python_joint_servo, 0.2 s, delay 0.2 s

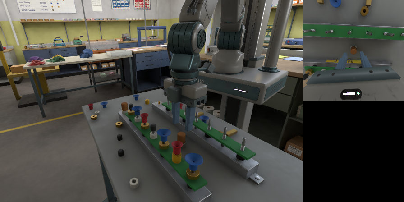R joints -22 39 -8 101 8 40 14, 563 146 79, 0 0 -100, 6 100 0, 40. Torso joints 529. Base. Camera 887 412 326, -58 -72 -40, -77 64 -4
arm.servo_j([-0.388, 0.689, -0.141, 1.762, 0.133, 0.695, 0.239])
arm.gripper.move(0.040)
torso.move(0.529)
base.move(0.000, 0.000, 0.000)

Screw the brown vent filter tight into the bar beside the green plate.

arm.servo_j([-0.379, 0.706, -0.128, 1.756, 0.124, 0.684, 0.203])
